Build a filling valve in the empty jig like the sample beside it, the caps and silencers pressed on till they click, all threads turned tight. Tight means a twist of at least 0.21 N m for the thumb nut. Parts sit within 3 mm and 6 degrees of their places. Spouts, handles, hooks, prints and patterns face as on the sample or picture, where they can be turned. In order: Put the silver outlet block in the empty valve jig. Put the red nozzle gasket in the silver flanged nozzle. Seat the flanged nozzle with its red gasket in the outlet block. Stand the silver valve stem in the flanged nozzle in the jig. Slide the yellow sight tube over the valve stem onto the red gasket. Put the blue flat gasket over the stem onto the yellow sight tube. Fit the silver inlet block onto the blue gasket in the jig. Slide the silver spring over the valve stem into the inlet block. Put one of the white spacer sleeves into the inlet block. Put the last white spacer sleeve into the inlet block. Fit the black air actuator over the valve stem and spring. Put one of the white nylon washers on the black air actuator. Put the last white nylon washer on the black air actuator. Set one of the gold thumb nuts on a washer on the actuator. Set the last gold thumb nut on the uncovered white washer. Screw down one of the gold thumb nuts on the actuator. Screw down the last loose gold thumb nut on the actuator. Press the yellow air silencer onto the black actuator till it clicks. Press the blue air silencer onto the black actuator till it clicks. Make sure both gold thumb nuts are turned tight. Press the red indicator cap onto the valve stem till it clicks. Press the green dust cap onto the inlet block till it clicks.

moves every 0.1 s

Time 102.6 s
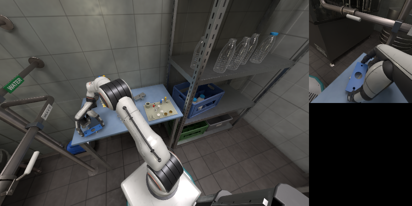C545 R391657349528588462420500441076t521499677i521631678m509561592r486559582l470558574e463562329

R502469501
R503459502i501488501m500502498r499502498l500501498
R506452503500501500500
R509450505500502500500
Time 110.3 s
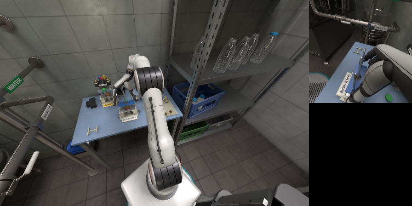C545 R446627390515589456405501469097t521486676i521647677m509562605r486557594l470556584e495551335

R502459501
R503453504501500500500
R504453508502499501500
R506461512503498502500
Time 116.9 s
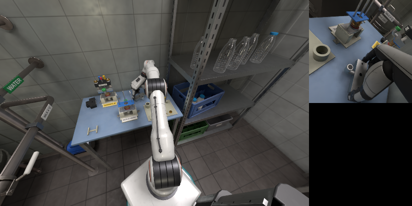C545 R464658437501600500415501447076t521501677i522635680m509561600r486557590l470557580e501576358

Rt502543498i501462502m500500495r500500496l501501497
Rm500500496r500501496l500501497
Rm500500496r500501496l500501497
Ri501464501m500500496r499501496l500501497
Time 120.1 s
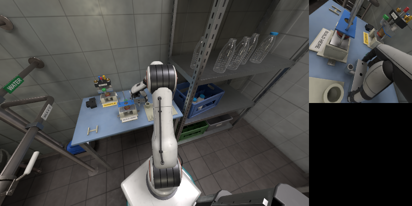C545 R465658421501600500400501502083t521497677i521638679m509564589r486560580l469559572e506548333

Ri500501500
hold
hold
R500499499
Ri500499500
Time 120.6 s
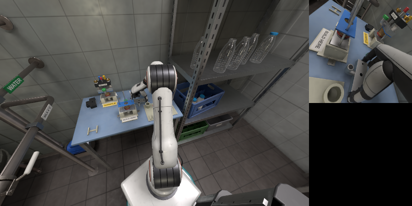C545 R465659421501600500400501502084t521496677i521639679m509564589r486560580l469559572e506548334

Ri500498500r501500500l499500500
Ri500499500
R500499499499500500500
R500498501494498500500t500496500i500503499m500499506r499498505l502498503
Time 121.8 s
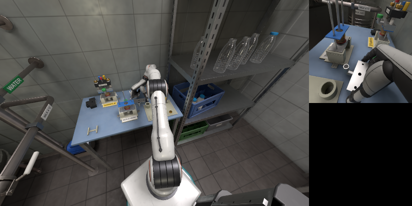C545 R464659422506590456401500486091t522490677i521643678m509562605r486557593l470556582e503578359

R500500499497499500500
R500499498l500499502
hold
Rt500503500i500497500
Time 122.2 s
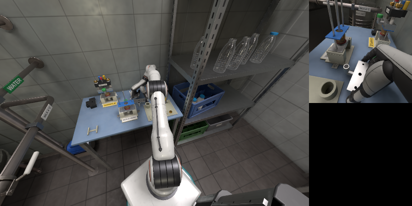C545 R464659422506589455401500486091t522490677i521642678m509562605r486557594l470556585e503580360

R500499500t500504500i500496500
Rt500504500i500496500
Rt500503500i500496500
Rt500504500i500496500
Ri500497500
Rt500503500i500497500
Rt500498500i500497500
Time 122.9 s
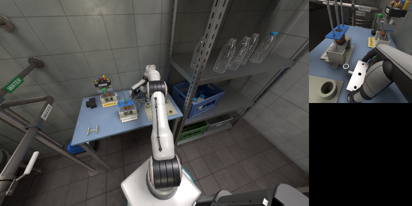C545 R464659422506589455401500486080t522497677i521633678m509562605r486557594l470555585e503581360

Rt500501500i500499500
Rt500517501i501484501m500500498r500500498l501500498
R500499499t501534501i502469501m500499495r500500496l501501496
Rt501542499i502459499r500500496
Rm500500495r500500496l501501496
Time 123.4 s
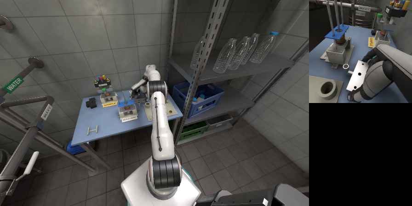C545 R464659422506589455401500486075t522500677i521630679m509561600r486557590l470556581e503581360

Rt501543498i502459498m500500495r500500496l501501497
Rm500500496r500500496l500501497
Rm500500496r499501496l500501497
Rm500500496r499501496l500501497
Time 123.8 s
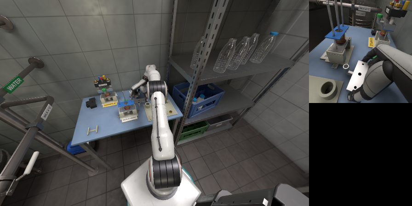C545 R464659422506589455401500486075t522500677i521631679m509561595r486557585l470558576e503581360

R500496499m500500496r500501496l500501497
R500488499m500501496r500501497l500501497
R500477499
R499465498t504542498m500502498r499502498l500501498
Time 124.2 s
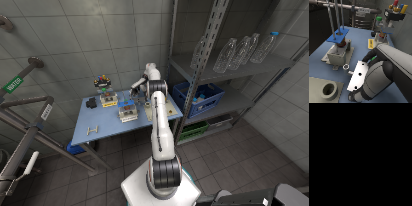C545 R464653422506589455401500485075t519501677i520631679m509562590r486558581l469559573e503579359

R499455497
R500450495
R501447493t505542498r500502499
R501447490500499500500
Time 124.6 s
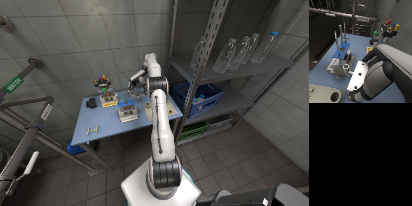C545 R465633420506589455401499485075t520501677i520631679m509564589r486561579l469560572e503572356

R500447487
R500447483
R500449479499499499500
R501451475499498499500
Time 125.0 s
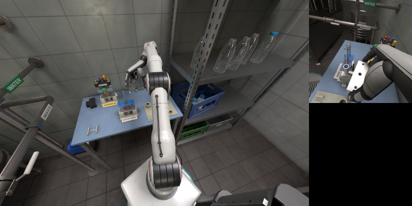C545 R465612413507590456401500484075t521501677i520631679m509564589r486561579l469560572e504563349

R500453471499498500500
R499455467498498500500
R498459465498497500500
R495466465499497499500
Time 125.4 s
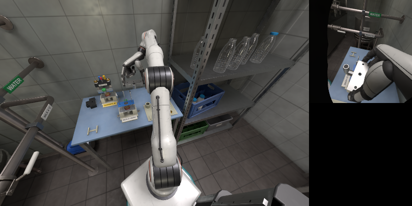C545 R465594399508590456402499480075t521501677i520631679m509564589r486561579l469560572e504552338

R493473467499497499500
R491481470499497500500
R489488475498497500500
R485494481498496500500
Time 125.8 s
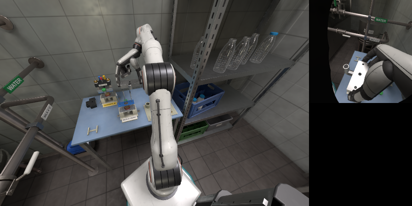C545 R461588388511589456403500476075t521501677i520631679m509564589r486561579l469560572e503544327

R481499488499496500500
R478505494499497500500
R478508500500497500500
R478512506500497500500
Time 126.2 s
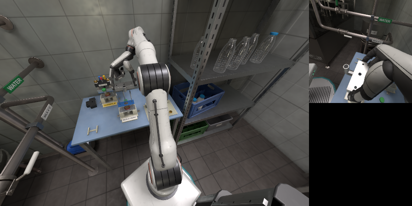C545 R451591387514589457404500471075t521501677i520631679m509564589r486561579l469560572e499545328

R480513508500498500500
R487512506
R494508503500500501500
R499503501
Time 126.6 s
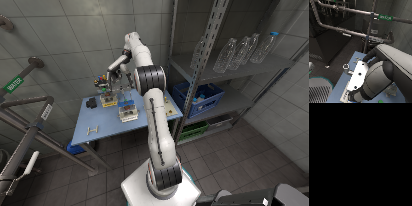C545 R446597389514589456405500469075t521501677i520631679m509564589r486561579l469560572e496548332

hold
hold
hold
R501498499
R501500499499500500500
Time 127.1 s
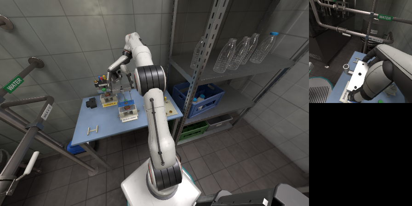C545 R446598389514589457405500469075t521501677i520631679m509564589r486561579l469560572e496548332

R501500499498500499500
hold
R500498499
R500500499
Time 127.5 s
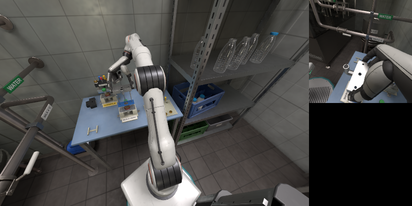C545 R447599389515588455405500469075t521501677i520631679m509564589r486561579l469560572e496549333

R501502499
R501502499
R500501499
R500501500
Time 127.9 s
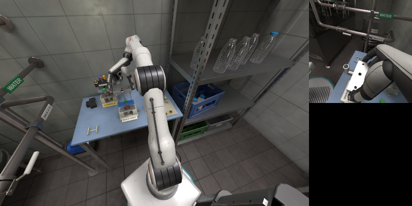C545 R447601389515588455405500469075t521501677i520631679m509564589r486561579l469560572e496548333

hold
hold
hold
R500506499
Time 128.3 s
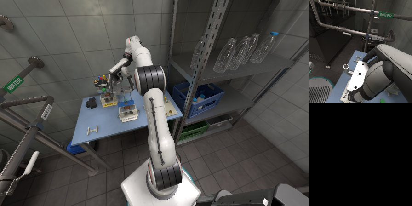C545 R447601389515588455405500469075t521501677i520631679m509564589r486561579l469560572e496549333

R500516499
R500525499
R500528499
R501529499
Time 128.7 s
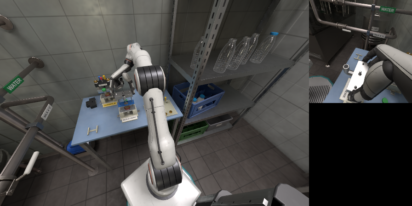C545 R447613389515588455405500469075t521501677i520631679m509564589r486561579l469560572e496549333

R501528500
R500524500
R500520499
R500514499
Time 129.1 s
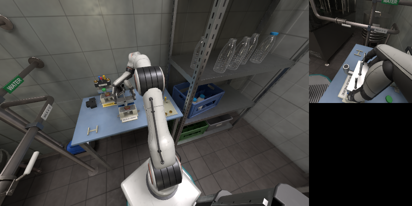C545 R447625389515588455405500469075t521501677i520631679m509564589r486561579l469560572e495550335

R501509500
R500502500
hold
Rt502542498
R501498499
R501500499t501532500i502469500
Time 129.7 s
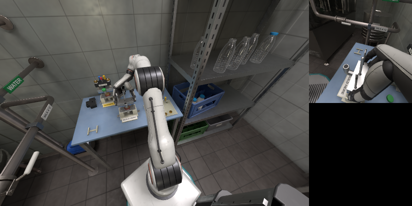C545 R446628389514588455405500469075t521501677i521631679m509564589r486561579l469560572e495551335

Rt501511501i501489501
R501500499t500499500i500501500
Ri500501500
Rt500499500i499501500
Rt501498500i500501500
Rt500496500i500504500m500499502r500499502l500499502
Rt500496500i500505500m500499508
Rt500497500i501504500m500499508r500497508l501497507
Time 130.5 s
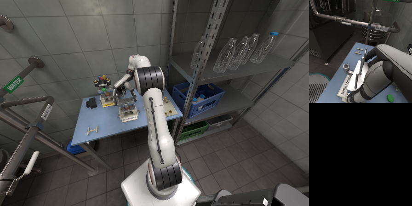C545 R447628389515588455405500469085t521494677i520638678m509563592r486560581l468559573e495551335

Rm500500509r500498506l502496506
Rm500500508r500496506l501498507
Rm500500506r500498505l501499505
Rm500500504l500501504
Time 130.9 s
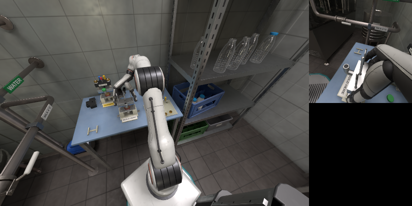C545 R447628389515588455405500469087t521493677i521640678m509562604r486556590l470555582e495551335

Rr500500503l500500503
Rr500501502
R500497499t500502500i500498500r500501502
R500489499t500507500i500492500
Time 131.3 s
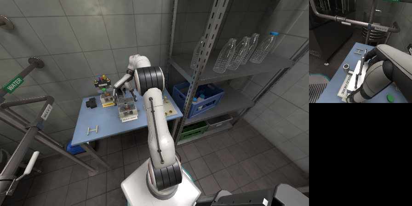C545 R447628389515588455405500469086t521494677i521639678m509562605r486557593l469555585e495551335

R500478499t500511500i500489500
R501466499t500510500i500490500
R501457499t500501500i500499500
R500455499t500506500i500493500m500500497r500501497l501500497
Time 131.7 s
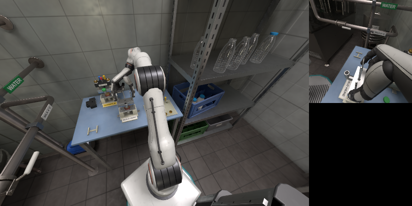C545 R447614389514588455405500469070t521504677i522628678m509562605r486557594l469555585e496549333

R501457499t500501500i500499500m500499500r500500501l501500500
R506464500500503500500t500506500i500493500m500500501r500500501
R513471500501507500500t500509500i500491500
R524479501503512499500t500510500i500490500
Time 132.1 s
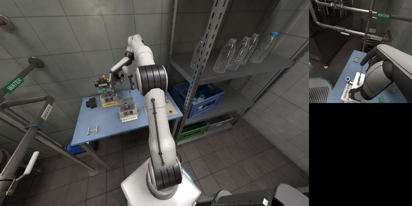C545 R449599389512589456403500474060t521510677i522620678m509562605r486557594l470555585e498546330

R534486503504517499500t500509500i500489500
R544494504505522499500t500509500i500488500
R550500504507525498500t500509500i500488500
R550507504508526498500t500509500i500494500
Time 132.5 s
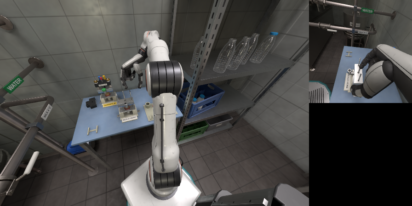C545 R466596392501592461400503506040t521522677i522605678m509562606r486557594l470555585e508538316

R549514504508525498500t500510500i500494500
R546522504507524498500t500500499i500497499
R542527503507522498500t500505499i500489498m500500498r500500498l500500498
R537533503507519498500t500502500i500498500m499500500r499500500l500500499
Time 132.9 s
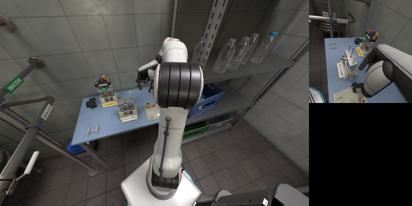C545 R486605395489595472409503542031t521529676i522598677m509562605r486557593l470555584e513532301

R533538502506517498500t500504500m500500501r500500501l500500501
R527542502505514498500t500500501i500502500m500500501r500500501l500500501
R523545501504511498500t500506499i500494499m500500498r500500499l500500499
R517547501503508498500t500502500i499500500m499500500r499500500l501500500
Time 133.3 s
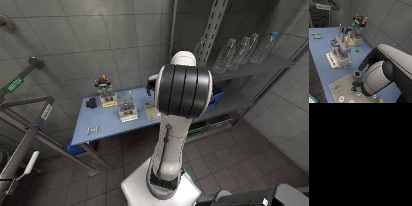C545 R498623396485597480421501562026t521533677i522597678m509562605r486557593l470555584e514531296

R512549501503506498500t500505499i500498500r500500499l501500500
R507546500503504498500t500499500i500503500m500500502r500500501
R504539499502502499500
R501530499i499502500
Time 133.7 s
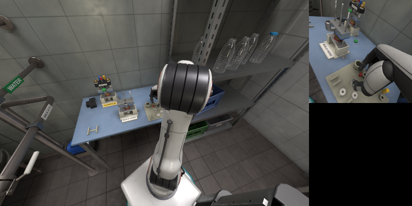C545 R502642397485598484426500567024t521535676i522598678m509562606r486557594l470555584e516532300

R500522500501500499500
R499511500
hold
hold
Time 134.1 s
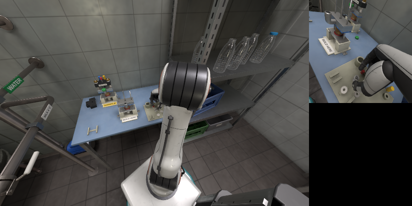C545 R502648397486598484426500568025t521534676i522598678m509562606r486557594l470555584e516533303

hold
hold
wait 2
R499500500
hold
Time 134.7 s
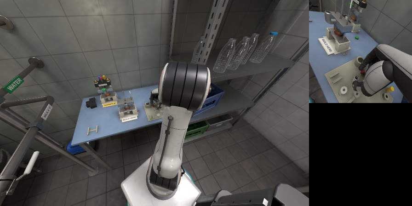C545 R502648397486598485426500567025t521534676i522598678m509562606r486557594l470555584e516533302

hold
hold
R501506500t500504500i500497500
R501513500
R501515499t500504500i500496500
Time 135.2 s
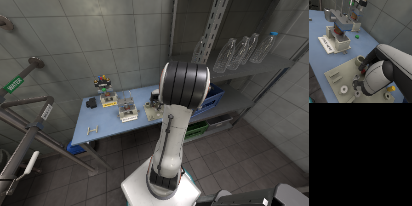C545 R502651397486598484426500567021t522537676i522596678m509562606r486557594l470555584e517533304

R500511499t500503500i500496500
R500506499i500498500m500500499r500500499
Rt500500501m500500499r500501500
Rt500501500i500498500
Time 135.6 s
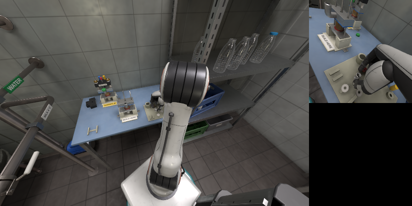C545 R502654397486598484426500567018t522539677i522594678m509562605r486557594l470555584e517534306

Rt500507498i500492498m500500497r500501497l500501498
Rt500504500i500496500m500500501r500499500l500500501
Rt500503501i500498501r500499501l500500501
Ri500499501
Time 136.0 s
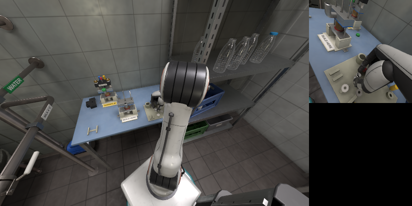C545 R502654397486598485426500567011t522544677i522589678m509562605r486557594l470556585e517534306

Rt500504500i500496500
Rt500506500i500495500
Ri500495500
Rt500502500i500498500
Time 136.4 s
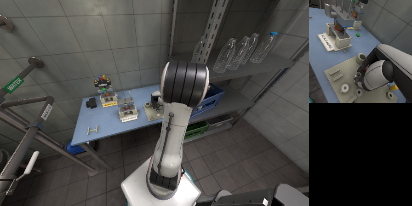C545 R502654397486598485426500567005t522548677i522585679m509562606r486557594l470556585e517534306

Rt500504498i501496498m500500499r500501499l500500499
Rt500508497i501492497m500500496r500501496l501500496
Rt501511496i502489496m500499495r500500496
Ri501490497m500500495r500500496l501501496
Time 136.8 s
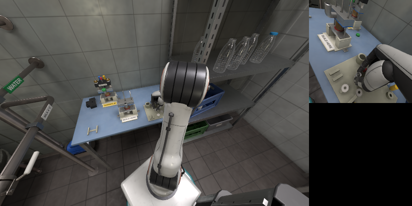C545 R502654397486598485426500567003t521549676i523584678m509561602r486557590l470556581e517534306

Rm500500495r500500496l501501496
Rm500500496r500500496
Rm500500496r500501496l500501497
Rm500500496r500501496l500501497
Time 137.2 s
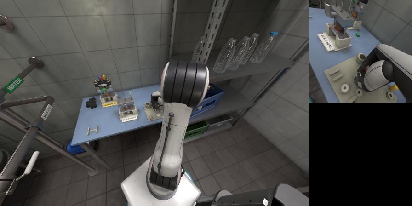C545 R502654397486598485426500567003t521549676i522584678m509562596r486558585l470557577e517534306

R500498500m500500496r500501496l500501497
R499488500m500500496r499501496l500501497
R499476499m500500496
R496464499m500501497r499502498l500501498
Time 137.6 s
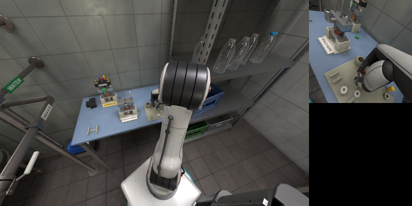C545 R502648397486598485426500568003t521549676i522584678m509562591r486559580l469559573e516533303

R493457499
R488452498m500502498r500502499
R483451497499499500500
R477453497499498500500
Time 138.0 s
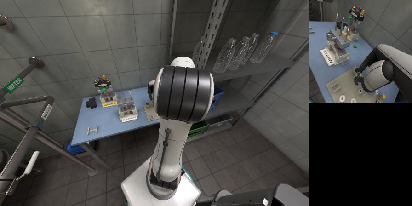C545 R496627396486598485426500567004t521549676i522584678m509564589r486561579l469559572e513531293

R473455497
R469457496499498501500
R466459495500497501500
R463463495
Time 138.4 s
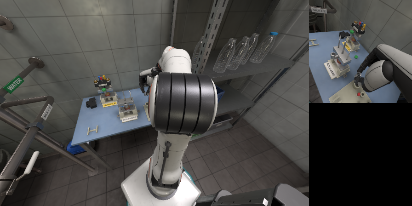C545 R482609394487598484424500565004t521549676i522584678m509565589r486561579l469559572e511530286

R461465495500498501500
R459468495500498501500
R457471495499498501500
R457476494499497501500
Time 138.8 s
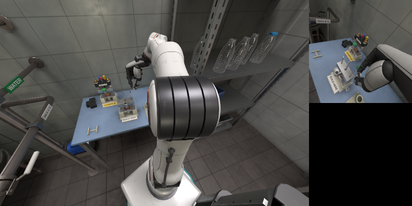C545 R463595392488598483422501562004t521549676i522584678m509565589r486561579l469559572e510530283

R458480494500497501500
R463488495
R470496496501499501500
R481506498500499501500
